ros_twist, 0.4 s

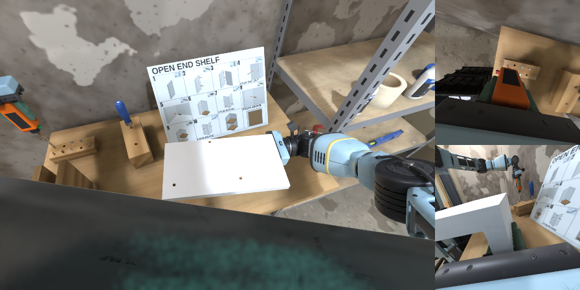R 472 -28 105, -26 97 1, 97 26 1, 18. L 426 663 197, 0 1 -100, 46 -89 -1, 42. Base. Head 9 53. Camera 93 11 628, 59 9 -80, 15 -99 0

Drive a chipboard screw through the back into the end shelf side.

right_twist: {linear: {x: 0.000, y: 0.000, z: 0.000}, angular: {x: 0.00, y: 0.00, z: 0.00}}
right_gripper: {position: 0.000}
left_twist: {linear: {x: 0.000, y: 0.000, z: -0.006}, angular: {x: 0.00, y: 0.00, z: 0.00}}
left_gripper: {position: 0.032}
cmd_vel: {linear: {x: 0.000, y: 0.000}, angular: {z: 0.000}}
head: {pan: 0.00, tilt: 0.00}
